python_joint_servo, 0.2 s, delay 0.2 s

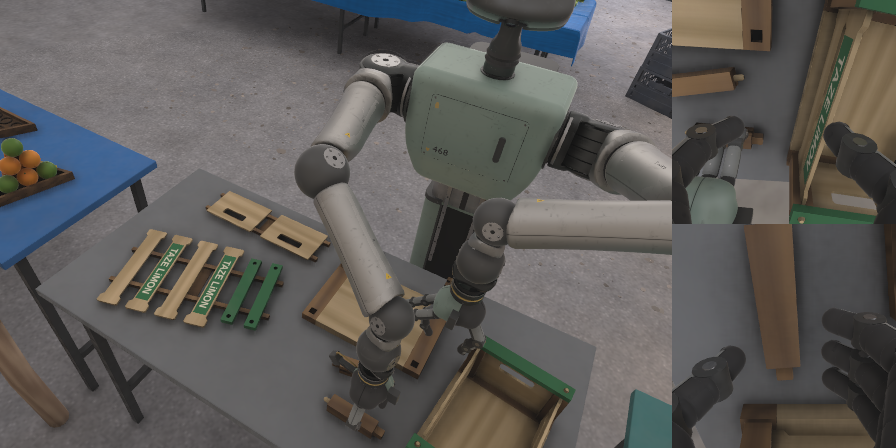R joints 91 -3 -119 65 -64 12 -16, 573 21 866, 0 0 -100, -100 6 0, 51, tips 0 -36 145, 23 33 147, 0 33 147, -23 34 147. L joints 113 30 -113 123 -69 10 89, 431 112 1015, 1 -3 -100, 4 100 -3, 53, tips 0 37 145, 23 -103 129, 0 -35 147, -23 -102 129. Torso joints 788. Base. Camera 1027 141 1827, -65 -32 -69, -49 87 6
right.servo_j([1.584, -0.049, -2.078, 1.134, -1.110, 0.218, -0.276])
right.gripper.move(0.051)
right.move_thumb(0.000, -0.036, 0.145)
right.move_index(0.023, 0.033, 0.147)
right.move_middle(0.000, 0.033, 0.147)
right.move_ring(-0.023, 0.034, 0.147)
left.servo_j([1.969, 0.523, -1.970, 2.142, -1.198, 0.177, 1.547])
left.gripper.move(0.053)
left.move_thumb(0.000, 0.037, 0.145)
left.move_index(0.023, -0.103, 0.129)
left.move_middle(0.000, -0.035, 0.147)
left.move_ring(-0.023, -0.102, 0.129)
torso.move(0.788)
base.move(0.000, 0.000, 0.000)

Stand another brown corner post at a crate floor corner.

right.servo_j([1.505, -0.093, -2.122, 1.031, -1.062, 0.208, -0.319])
right.gripper.move(0.018)
right.move_thumb(0.000, -0.018, 0.145)
right.move_index(0.023, 0.015, 0.147)
right.move_middle(0.000, 0.015, 0.147)
right.move_ring(-0.023, 0.016, 0.147)
left.gripper.move(0.054)
